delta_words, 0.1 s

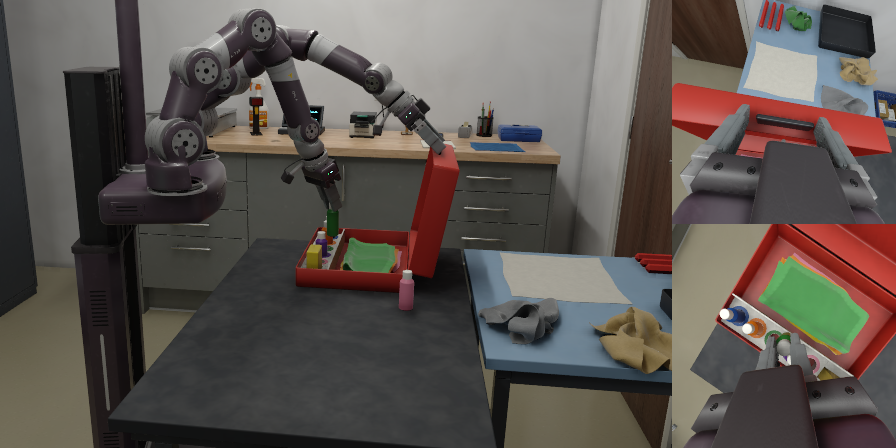R -2 421 1650, 33 91 25, 60 0 -80, 20. L 261 250 1608, 71 70 -9, -13 0 -99, 94. Base. Camera 586, 0 28 96, 100 -1 0

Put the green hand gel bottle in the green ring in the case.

R left 17 down 16 away 19 ccw 3 close 4 L left 1 down 1 B500500500
